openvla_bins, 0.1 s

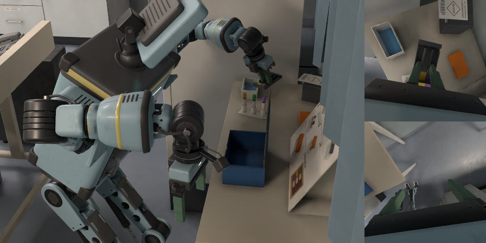R 20 179 1227, 4 86 51, -40 48 -78, 110. L 328 -167 2105, 39 64 66, 67 29 -68, 23. Base. Camera 1085, -4 -86 -51

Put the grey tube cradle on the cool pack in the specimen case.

128 128 128 128 128 128 255 131 124 149 125 108 114 47 128 128 128
